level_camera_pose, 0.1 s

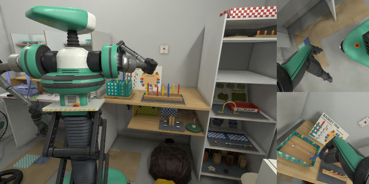R -135 179 1340, 1 100 4, 25 -4 97, 0, tips 15 39 124, 16 56 126, 7 45 63, -10 43 56, -22 42 50. L -722 642 934, 0 87 -50, 2 -50 -86, 96, tips 15 12 123, 21 -106 124, 4 -106 125, -13 -107 122, -28 -104 102. Base. Camera 1281, 0 30 95, 100 0 0
R466545585501600504525496597000t500500500i500500500m500500500r500500500l500500500 L320661484500587450502450414096t500500500i500500500m500500500r500500500l500500500 B500500500

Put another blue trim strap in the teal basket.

R454545583501600504526496597000t502512496i502488496 L320660484
